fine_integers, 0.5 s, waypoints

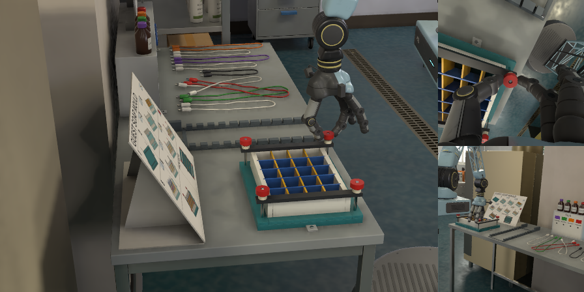R 438 217 987, -4 -2 -100, -86 -50 5, 25, tips 0 -27 175, 30 98 175, 0 22 178, -30 95 176. Base. Camera 571 1829 1736, 9 -89 -44, -100 -9 -2
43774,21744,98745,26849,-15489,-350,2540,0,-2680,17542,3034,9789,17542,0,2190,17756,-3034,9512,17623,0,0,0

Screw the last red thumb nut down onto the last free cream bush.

43601,21793,98789,27634,-13997,-446,2761,0,-2789,17547,3034,9807,17532,0,2293,17763,-3034,9493,17631,8,3,-2
